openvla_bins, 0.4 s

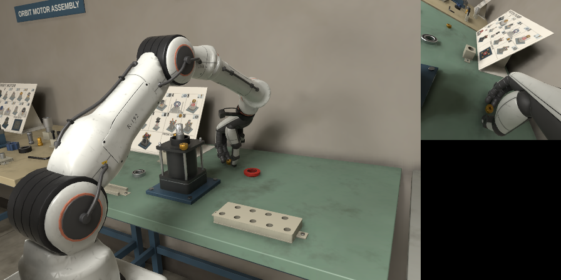R 71 71 1213, 6 96 28, -47 -22 85, 31, tips 21 40 177, 34 92 178, 9 92 178, -14 57 94, -31 56 84. Base. Camera 432, -5 -96 -28

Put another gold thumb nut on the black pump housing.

128 128 128 128 128 128 13 128 131 128 128 125 128 128 124 128 128 128 128 128 128 128 128 128 128
